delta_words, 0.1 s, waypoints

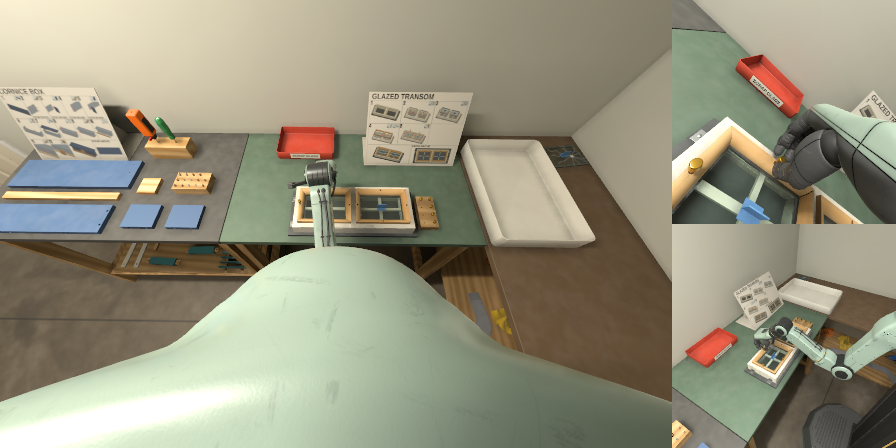R -45 717 554, 9 99 5, 0 -5 100, 11, tips 19 41 149, 31 72 150, 8 71 150, -13 49 72. Base. Head 0 62. Camera 814, 0 88 47, 100 0 0

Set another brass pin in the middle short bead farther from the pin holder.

R up 15 tipaway 1 open 9t500496500i500503499m500505500r500499507 B500500500 E498500
